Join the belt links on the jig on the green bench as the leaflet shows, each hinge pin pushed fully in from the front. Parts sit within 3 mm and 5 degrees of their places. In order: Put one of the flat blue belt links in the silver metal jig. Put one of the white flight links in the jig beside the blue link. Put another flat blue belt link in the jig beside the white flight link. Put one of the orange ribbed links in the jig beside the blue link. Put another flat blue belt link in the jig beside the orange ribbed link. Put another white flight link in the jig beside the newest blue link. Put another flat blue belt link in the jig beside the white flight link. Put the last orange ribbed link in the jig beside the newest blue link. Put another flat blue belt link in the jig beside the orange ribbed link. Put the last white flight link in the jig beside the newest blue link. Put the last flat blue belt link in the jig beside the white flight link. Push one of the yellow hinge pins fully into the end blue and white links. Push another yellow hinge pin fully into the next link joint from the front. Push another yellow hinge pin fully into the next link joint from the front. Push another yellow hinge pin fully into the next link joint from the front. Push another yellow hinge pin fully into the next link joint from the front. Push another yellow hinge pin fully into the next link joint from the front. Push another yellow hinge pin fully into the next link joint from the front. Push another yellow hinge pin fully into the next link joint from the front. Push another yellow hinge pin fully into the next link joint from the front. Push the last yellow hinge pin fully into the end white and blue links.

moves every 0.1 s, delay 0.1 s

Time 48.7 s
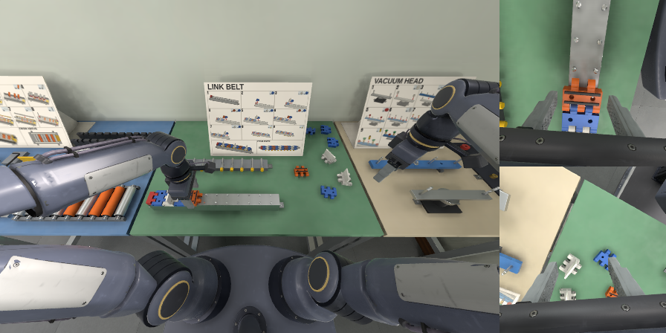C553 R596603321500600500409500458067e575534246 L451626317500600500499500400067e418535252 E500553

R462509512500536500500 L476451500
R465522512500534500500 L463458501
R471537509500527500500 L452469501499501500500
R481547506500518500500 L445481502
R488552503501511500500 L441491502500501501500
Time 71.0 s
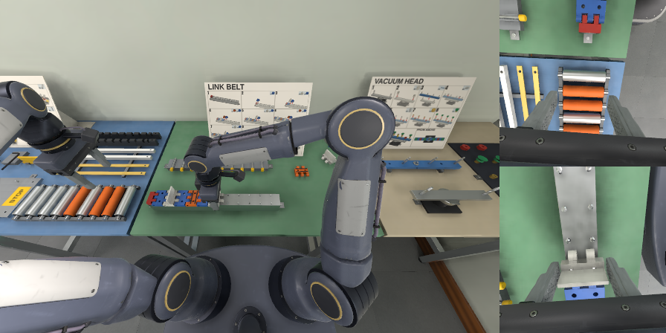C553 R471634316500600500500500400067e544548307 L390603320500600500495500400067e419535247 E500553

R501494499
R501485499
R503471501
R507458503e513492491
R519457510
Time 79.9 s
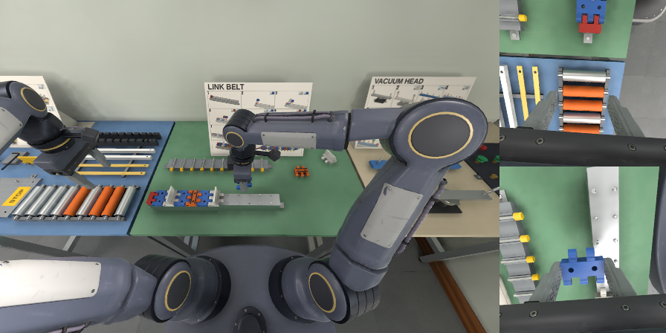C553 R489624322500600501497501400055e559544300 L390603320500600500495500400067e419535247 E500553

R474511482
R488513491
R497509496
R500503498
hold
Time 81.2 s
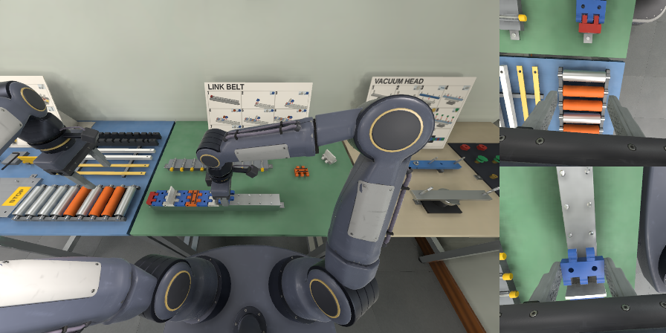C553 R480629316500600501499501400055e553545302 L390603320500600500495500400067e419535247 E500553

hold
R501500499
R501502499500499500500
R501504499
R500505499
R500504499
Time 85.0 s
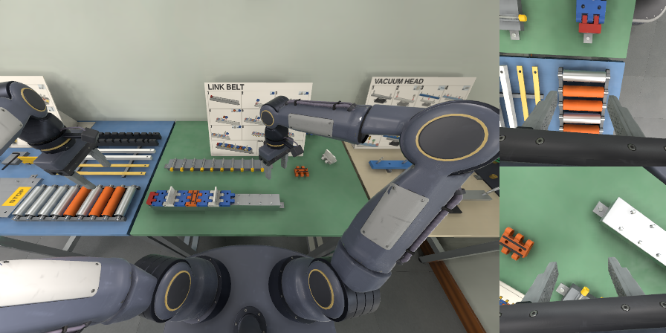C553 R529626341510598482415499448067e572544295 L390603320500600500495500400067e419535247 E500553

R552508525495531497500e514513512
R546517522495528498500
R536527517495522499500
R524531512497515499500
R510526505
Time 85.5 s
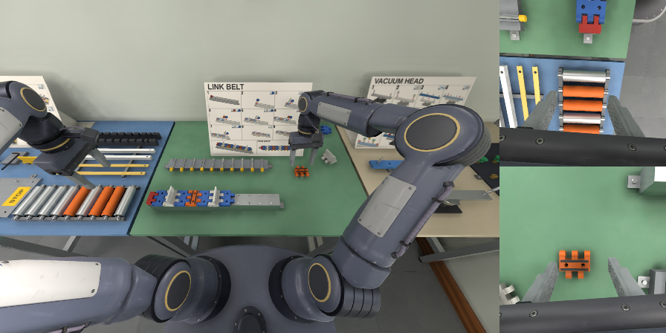C553 R553635352501595469400499496067e578552303 L390603320500600500495500400067e418535247 E500553

R502517500
R500507499501500500500
hold
hold
hold
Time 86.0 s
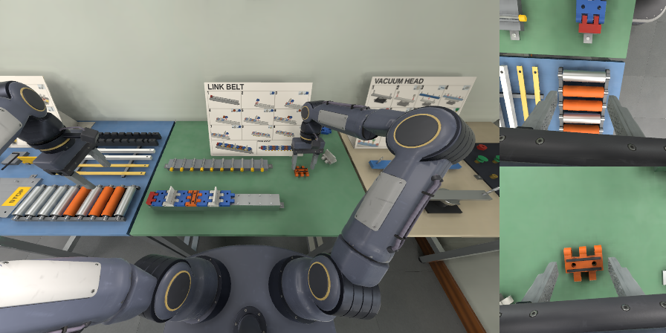C553 R554641353500595469400500499067e578553304 L390603320500600500495500400067e418535247 E500553

hold
hold
R499499499
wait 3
R500501499
R500503499
R501505499
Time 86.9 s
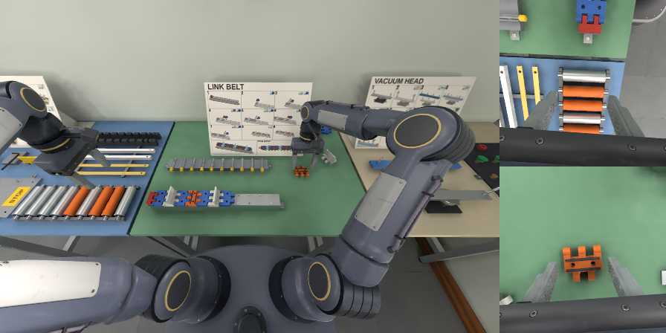C553 R554641353500595469400500499067e578553304 L390603320500600500495500400067e418535247 E500553

R501506499
R500506499
R500505499
R500505499
R500505499
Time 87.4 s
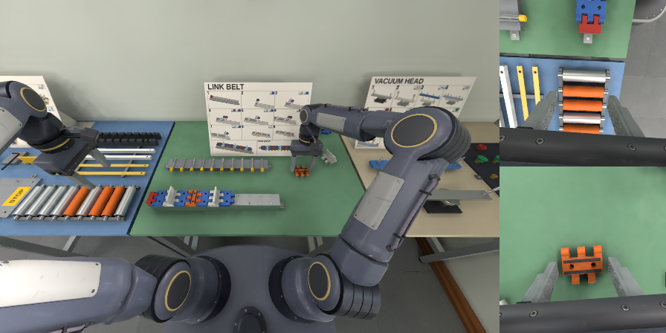C553 R554645353500595469400500499067e578554306 L390603320500600500495500400067e418535247 E500553

R500504499
hold
hold
R501500499500500500477
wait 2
R500499499
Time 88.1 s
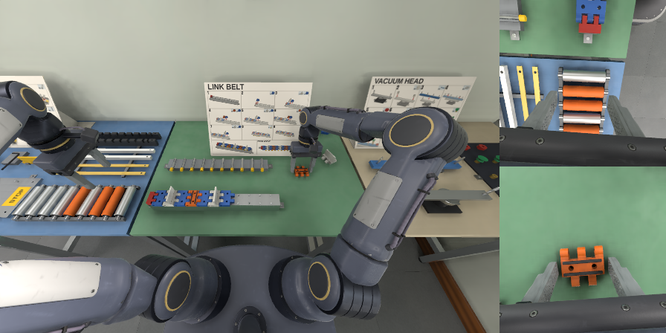C553 R554646353500595469400500499067e578554306 L390603320500600500495500400067e418535247 E500553

hold
hold
hold
hold
R500491499
R499481499500501500500
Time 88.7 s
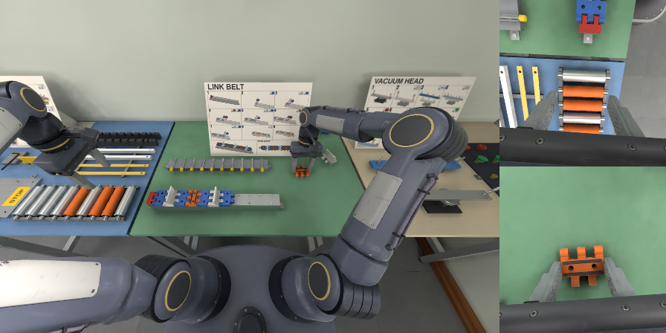C553 R554646353500595469400500499055e578554305 L390603320500600500495500400067e418535247 E500553

R493468496500505500500
R486461491500510500500
R473463483500518500500
R463472476500526500500
R455481472500532501500
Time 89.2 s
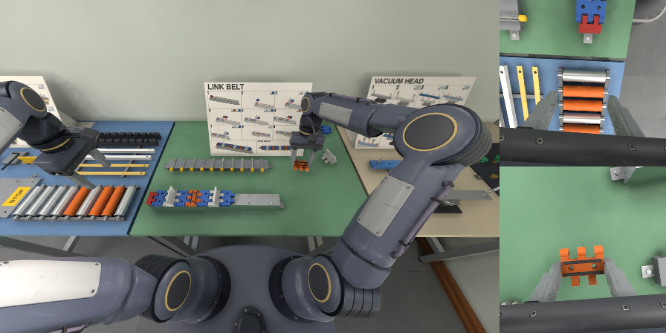C553 R545629348494595470402500519055e575546296 L390603320500600500495500400067e418535247 E500553

R452489470500534501500
R451495470499535501500
R452498471499534501500
R450499470500535501500
R452500471500535500500
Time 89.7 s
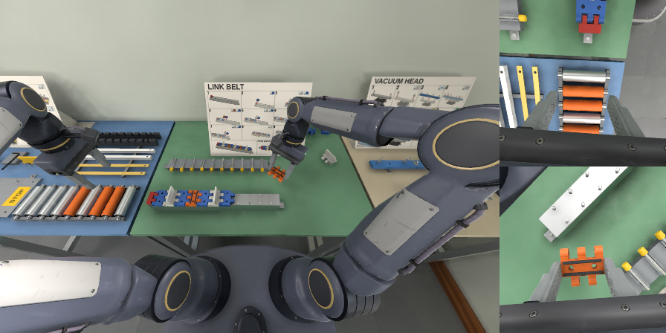C553 R519625333477595479432500573055e571538284 L390603320500600500495500400067e419535247 E500553

R452500471500535500500
R453500472500534501500
R457501474501532501500
R464503478501527500500
R476506485500518500500
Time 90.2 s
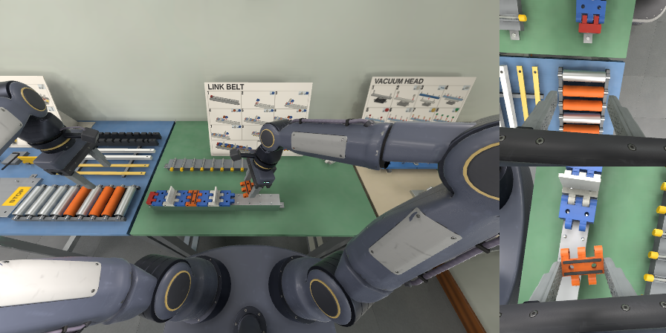C553 R495626319470595496487500599055e565534276 L390603320500600500495500400067e419535248 E500553

R487509492500510501500
R496506497
hold
R501499499500500500500
R501500499
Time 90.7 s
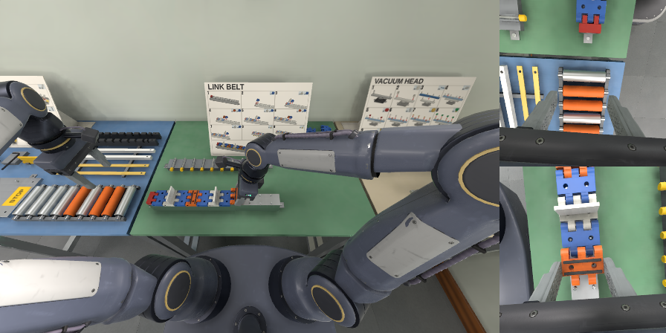C553 R489629316469595500501500600055e563534277 L390603320500600500495500400067e419535248 E500553

hold
R501500499500500501500
R500500499500501502500
R500502499
R501503499500500501500
R501504499
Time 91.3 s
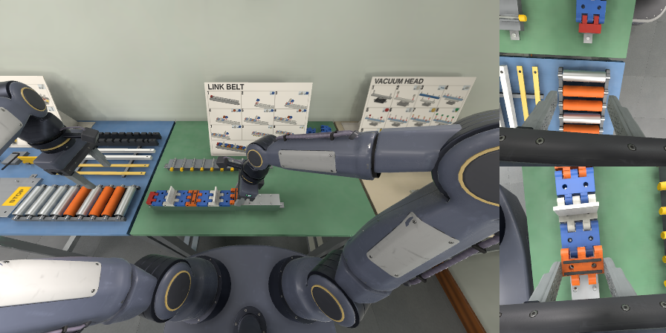C553 R489630316467594500502500600055e563534277 L390603320500600500495500400067e419535248 E500553

R500504499
R500504499
R501504499
R501504499
R500505499
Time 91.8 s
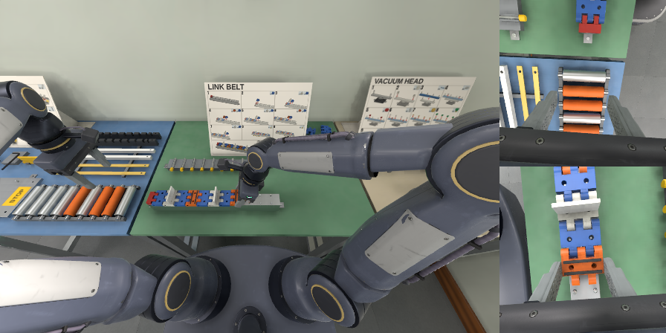C553 R489632316467594500501500600055e562534278 L390603320500600500495500400067e419535248 E500553

hold
Re502501503
R501500499
hold
R501500499500500500512
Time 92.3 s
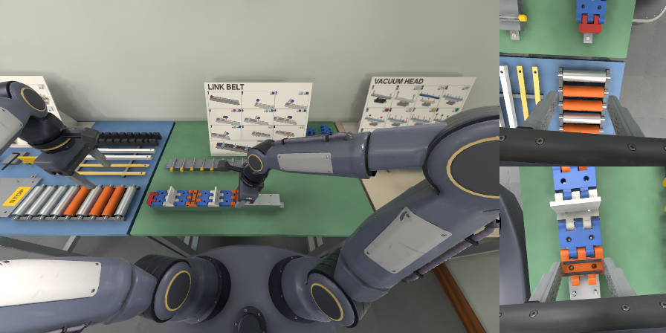C553 R489633316467594500501500600055e563535279 L390603320500600500495500400067e419535248 E500553

hold
hold
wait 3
R500498499
R501491499
R501483499
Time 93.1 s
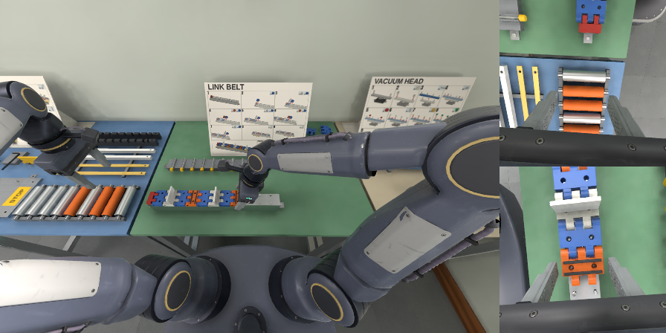C553 R489633316467594500501500600067e563534279 L390603320500600500495500400067e419535248 E500553

R500480499
R500482499
R501490499
hold
hold
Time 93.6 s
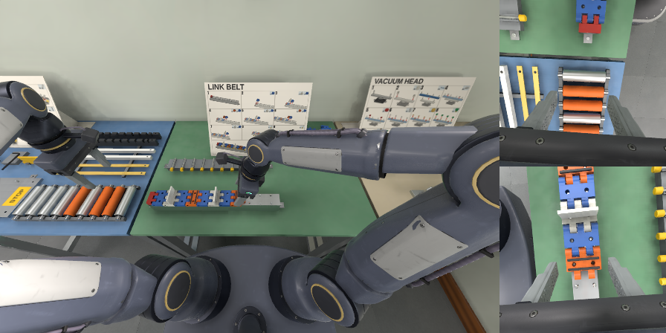C553 R489625316467594500501500600067e565534275 L390603320500600500495500400067e419535248 E500553

hold
hold
hold
R501500499
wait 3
R501498499 L501498499
R501493499e500494500 L501493499e499494500
R501486499e500487501 L501486499e499487500
R501480499e500481501 L501480499e500481500
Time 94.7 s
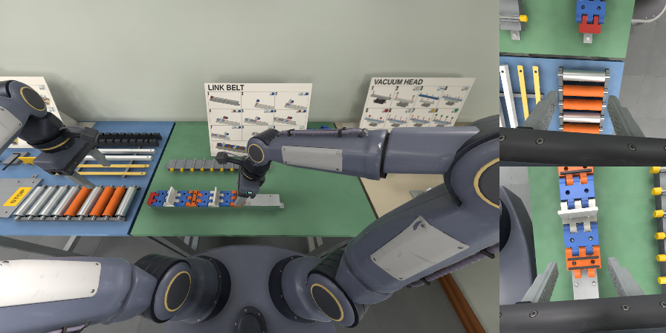C553 R489625316467594500501500600067e565534275 L390603320500600500495500400067e418535247 E500553

R501477499e500480499 L501476499e500480500
R500474499e501479498 L501474499e500479500
R500475499e501479499 L501475499e500479500
R501477499e500479500 L500477498e500479500
R501479499e500479500 L501479499e500480500
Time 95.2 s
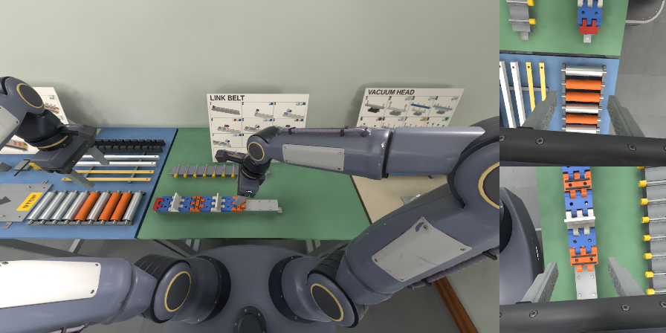C553 R489623316467594500501500600067e566534275 L390601320500600500495500400067e418535247 E500553

R501479499e500479500 L501478499e500479500
R501480499e500479500 L501479499e500479500
R501479499e499479501 L501479499e500479500
R500480499e499479501 L501480499e500479500
R500478499e500479500 L501478499e500479500
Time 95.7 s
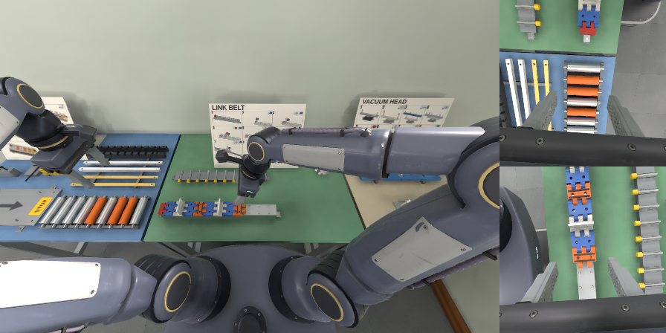C553 R489623316467594500501500600067e566534275 L390602320500600500495500400067e418535247 E500553

R501479499e500479500 L501478499e500479500
R501479499e500479500 L501478498e500479500
R501481499e499479501 L500481498e500479500
R501486499e498481503 L500487499e500480501
R501493499e499488503 L501492499e500488501
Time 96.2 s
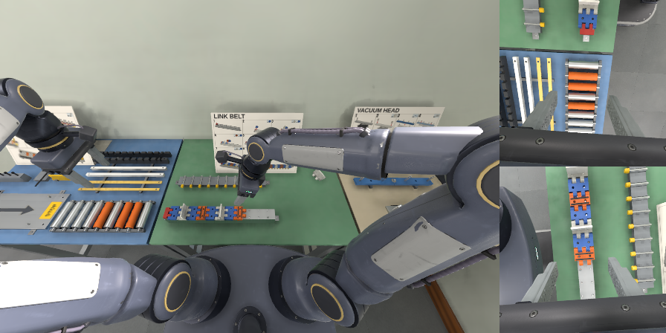C553 R489625316467594500501500600067e565534275 L390603320500600500495500400067e418535247 E500553

hold
hold
hold
hold
L501499499
B503494500
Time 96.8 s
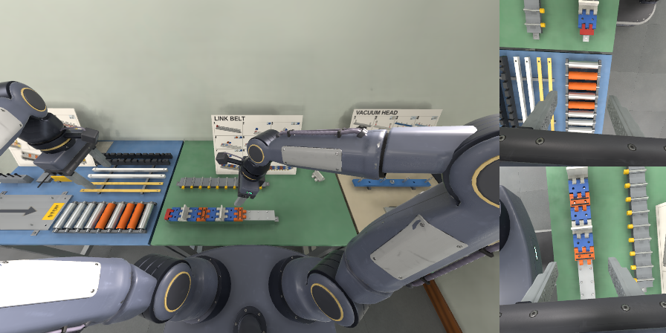C553 R489625316467594500501500600067e565534275 L390603320500600500495500400067e418535247 E500553

B508482500
B514468500
B518458499
B519455499
B518458499
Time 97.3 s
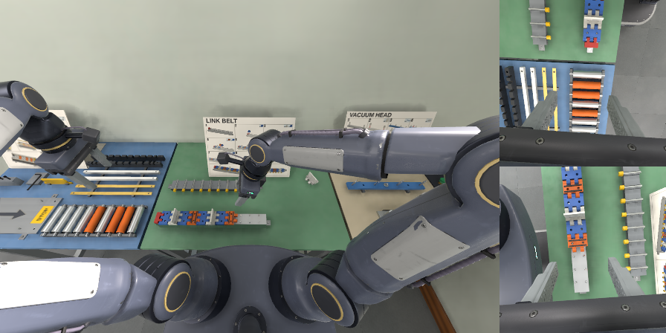C553 R490625316467594500501500600067e568534276 L391603320500600500495500400067e421535248 E500553

B513470499
B507485499
hold
hold
hold
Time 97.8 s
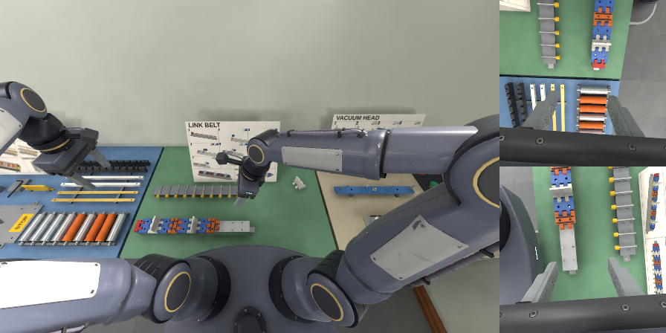C553 R489625316467594500501500600067e565534275 L390603319500600500495500400067e418535247 E500553

hold
hold
hold
hold
R507499505500493500508
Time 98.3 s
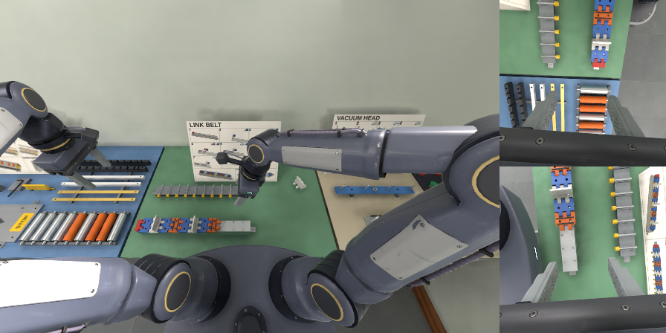C553 R489625316467594500501500600067e565534275 L390603320500600500495500400067e418535247 E500553

R515499514500485500500
R525500524500476499500
R533500532500467499500
R538500538500461499500
R541500542501458499500
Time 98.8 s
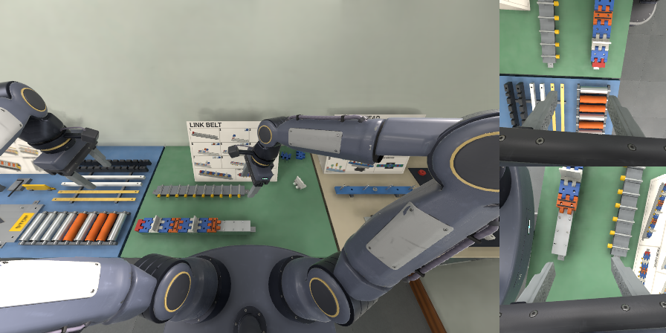C553 R501625328471595487461500592075e568538286 L390603320500600500495500400067e418535247 E500553

R542500542502458499500
R543500542502458499500
R542500541501458498500
R543500543501458498500
R543500544502457499500
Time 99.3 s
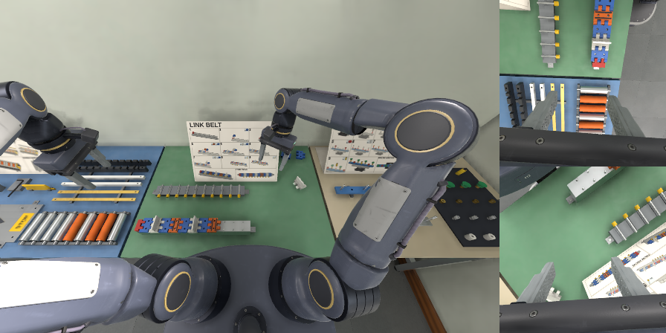C553 R523625351489595472407500538075e568549304 L390603320500600500495500400067e418535247 E500553

R542500544502458500500
R542499544502458500500
R542499545502458500500
R542500546502457500500
R540501545502458500500
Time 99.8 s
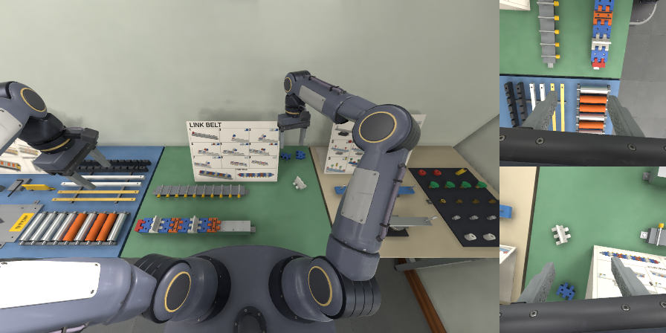C553 R546625375509596474407499463075e567562318 L390603319500600500495500400067e418535247 E500553

R540506546502458500500
R537514544502461500500
R533527539502465500500
R527539533502471500500
R520547525502478500500
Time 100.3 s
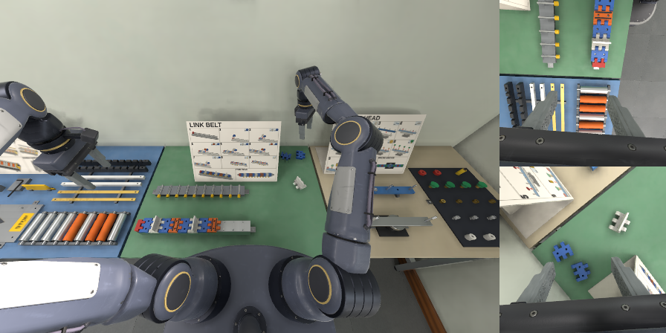C553 R566634397521597487454498411075e566579328 L390603319500600500495500400067e418535247 E500553

R515553519502483500500e508530510
R510557513502488500500
R505556508501492500500
R503554504501495500500
R502549502
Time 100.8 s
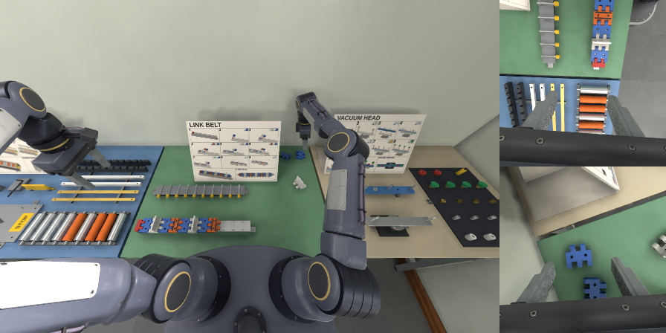C553 R573663406523597493477499403075e569594333 L390603319500600500495500400067e418535246 E500553

R500536501501499500500
R500524500
R500511499
hold
hold
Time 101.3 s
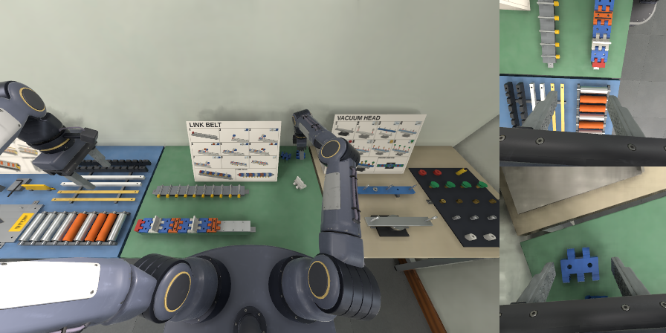C553 R573678406523597494478500402075e569600334 L390603319500600500495500400067e418535246 E500553

hold
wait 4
R500500499
R499502499
R499505499
R500505499
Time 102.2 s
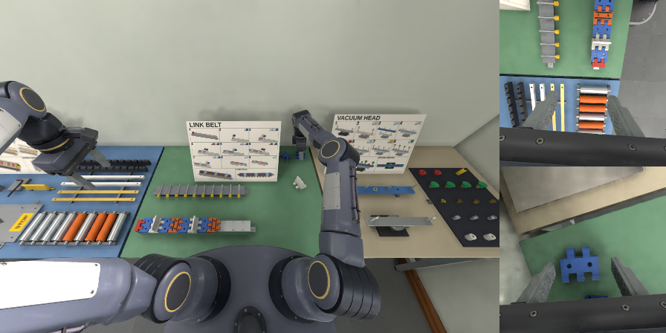C553 R572679406523597495478500402075e568601334 L390603319500600500495500400067e418535247 E500553

R500505499
R500505499
R500505499
R500505499
R500504499
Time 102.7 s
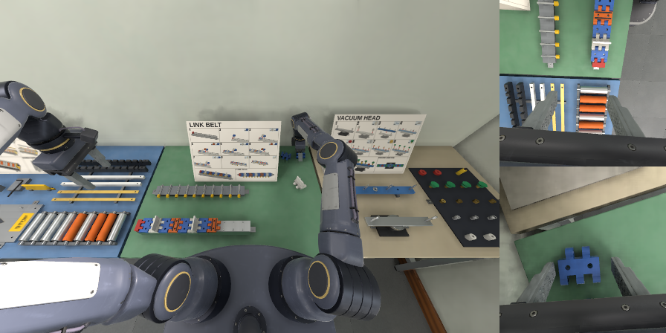C553 R572682406523597495478500402075e568603335 L390603319500600500495500400067e418535246 E500553

R500502499
hold
R500499499500499500469
hold
hold
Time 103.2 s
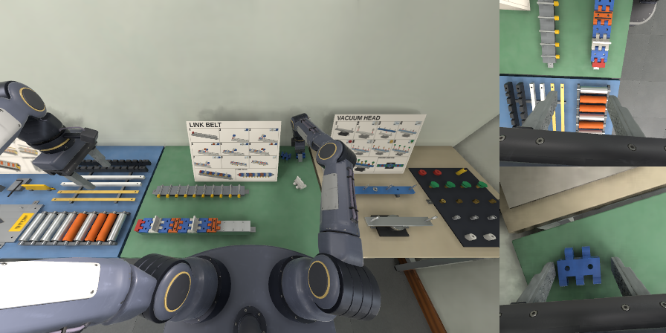C553 R572683406523597495479500402075e568603335 L390603319500600500495500400067e418535246 E500553

hold
hold
hold
hold
hold
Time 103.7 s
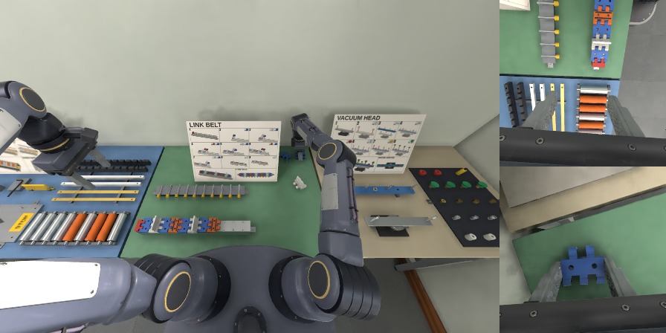C553 R572683406523597495479500402055e568603335 L390603319500600500495500400067e418535246 E500553

R500491499
R500480498
R501466493
R501457485e514463488
R501460471500499500500e523454480
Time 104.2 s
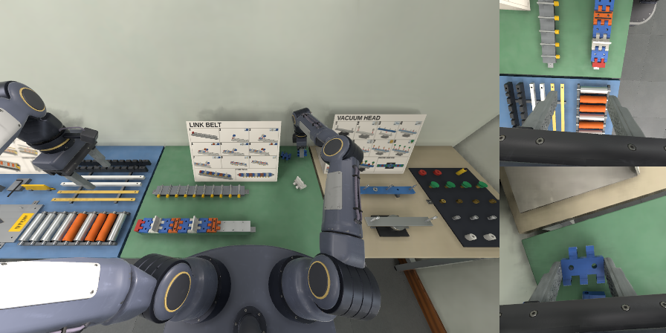C553 R572671404524597495479500402055e571592332 L390603319500600500495500400067e418535246 E500553

R500469458e527450473
R496484449499498500500e524456471
R492493444499498500500
R481499446499498500500
R470500452499498501500
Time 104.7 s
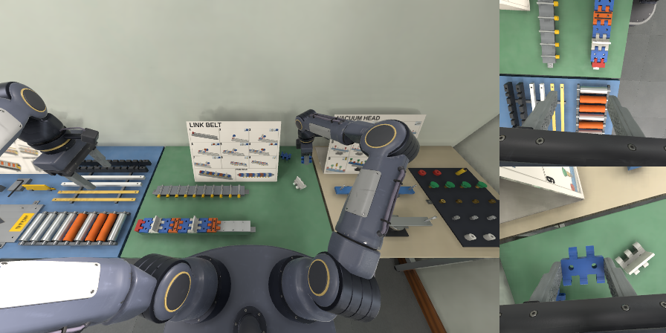C553 R568662378524597496482501402055e581569317 L390603319500600500495500400067e418535247 E500553

R461500458499497501500
R457500462
R454500465500498500500
R453500464500498500500
R453500464500497500500e482494501
